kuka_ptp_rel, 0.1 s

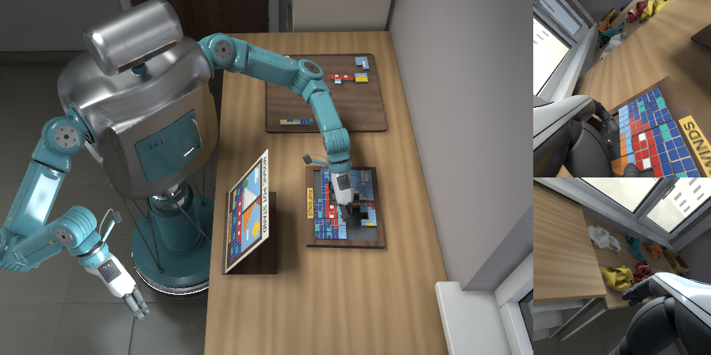R joints 47 56 -13 124 56 -101 36, 474 -329 230, 0 0 -100, 100 0 0, 96, tips 15 -12 123, 21 106 124, 4 106 125. L joints 47 52 -43 96 57 -59 8, 557 295 43, 0 0 -100, -92 39 0, 32, tips 16 -15 108, 16 -79 109, 7 -43 74. Torso joints 289. Base. Camera 1015 -354 1299, -45 36 -82, 65 76 -2

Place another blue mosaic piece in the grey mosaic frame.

L: PTP_REL {A1 -4.42, A2 4.37, A3 2.10, A4 4.21, A5 -3.38, A6 0.30, A7 8.55}
